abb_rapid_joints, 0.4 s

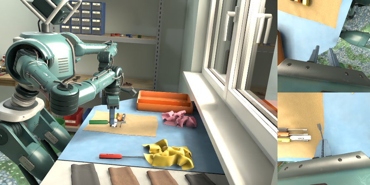R joints 73 47 -76 122 80 -96 60, 372 -163 799, 0 1 -100, 23 -97 -1, 4. L joints 86 54 -92 143 84 -89 0, 273 168 808, 1 0 -100, -100 0 -1, 31. Torso joints 263. Base. Camera 541 -1229 1242, -6 96 -28, 100 7 6
T_ROB_R: MoveAbsJ [72.6,47.3,-76.3,122.4,80.3,-96.4,59.5], vmax, fine, tool0;
T_ROB_R: g_MoveTo 3.5;
T_ROB_L: MoveAbsJ [86.0,54.1,-91.7,143.4,84.0,-88.9,-0.4], vmax, fine, tool0;
T_ROB_L: g_MoveTo 30.5;
Set_torso [262.7];
Set_base [0.0,0.0,0.0];

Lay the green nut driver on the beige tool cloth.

T_ROB_R: MoveAbsJ [73.3,42.6,-77.1,120.5,80.0,-96.2,46.8], vmax, fine, tool0;
T_ROB_R: g_MoveTo 0.0;
Set_base [-0.2,0.1,0.0];
